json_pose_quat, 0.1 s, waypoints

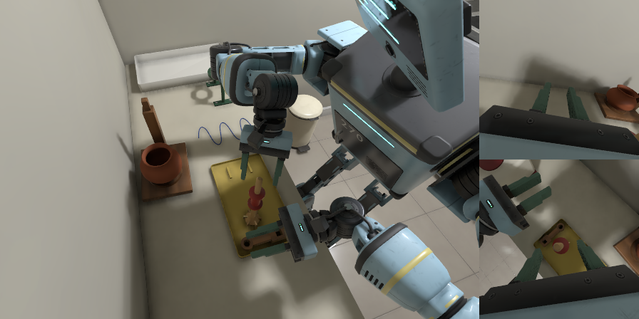R 473 -27 261, 28 33 -90, 75 -66 -1, 68. L 563 97 229, 94 -28 -20, -29 -96 0, 32. Base. Camera 678 206 765, -30 -49 -82, -87 49 3
{"right": {"position": [0.473, -0.027, 0.261], "rotation": [0.095, -0.889, -0.401, -0.200], "gripper": 0.068}, "left": {"position": [0.563, 0.097, 0.229], "rotation": [0.090, 0.766, -0.113, 0.626], "gripper": 0.032}, "base": [0.000, 0.000, 0.000]}

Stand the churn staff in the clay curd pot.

{"right": {"position": [0.476, -0.024, 0.252], "rotation": [0.095, -0.889, -0.400, -0.201], "gripper": 0.050}, "left": {"position": [0.562, 0.098, 0.228], "rotation": [0.088, 0.769, -0.108, 0.624]}, "base": [-0.001, 0.000, 0.000]}
